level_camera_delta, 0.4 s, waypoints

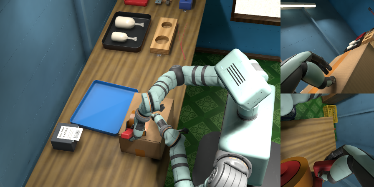R -102 1274 960, -47 76 46, -14 45 -88, 18, tips 13 24 104, 18 53 105, 2 55 106. L 6 1423 1132, -20 78 59, 51 60 -62, 15, tips 13 -28 103, 18 -56 105, 3 -55 106. Base. Camera 1585, -4 73 68, 100 5 0

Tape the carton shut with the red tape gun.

R497501490498500500485t507527489i499483493m501486493 L499504500499500500519t500520502i500500500m500500500 B500500500
